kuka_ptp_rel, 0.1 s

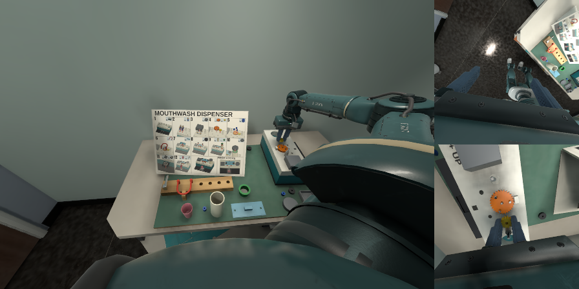R joints 74 85 -91 71 -86 74 19, 368 -629 160, 0 0 -100, 55 84 0, 20. L joints -16 146 43 76 142 -110 26, 392 278 620, 0 0 -100, 0 -100 0, 110. Torso joints 485. Base. Head -35 42. Camera 98 -48 620, 61 -43 -67, -57 -82 0

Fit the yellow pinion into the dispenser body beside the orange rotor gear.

R: PTP_REL {A1 0.00, A2 -0.03, A3 -0.01, A4 -0.05, A5 0.02, A6 0.00, A7 -0.03}
R: GRIP(0.1)
